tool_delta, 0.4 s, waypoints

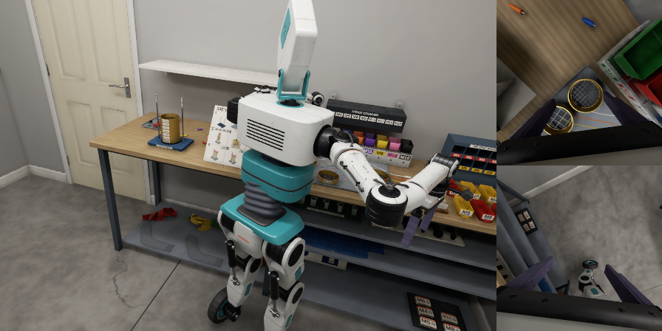R 604 637 801, 0 100 0, -76 0 -65, 128. L 388 669 1595, -1 100 0, 78 1 62, 117. Base. Camera 750, 3 46 89, 100 -7 0

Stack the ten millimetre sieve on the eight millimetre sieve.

R500500500500500500500 L493517522498500495500 B500500500
